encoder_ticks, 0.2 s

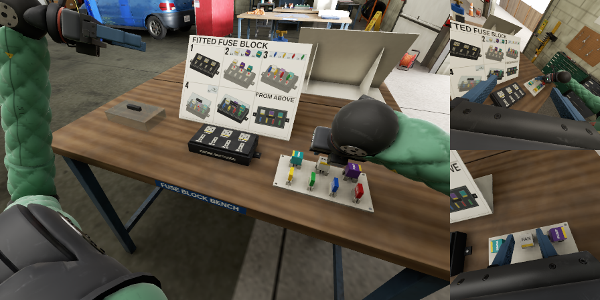R joints 77 27 -72 134 -132 104 81, 608 46 73, 63 14 -76, 22 -98 0, 45. L joints 5 55 55 134 -67 83 13, 441 484 305, 67 -69 -28, -62 -73 29, 110. Torso joints 487. Camera 130 51 407, 65 42 -63, 55 -84 0
2929,2355,1234,3572,548,3236,2967,45,2110,2676,2679,3573,1291,2993,2195,110,487

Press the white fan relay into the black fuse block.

2939,2365,1198,3573,539,3210,2985,45,2109,2675,2679,3573,1290,2993,2195,110,488
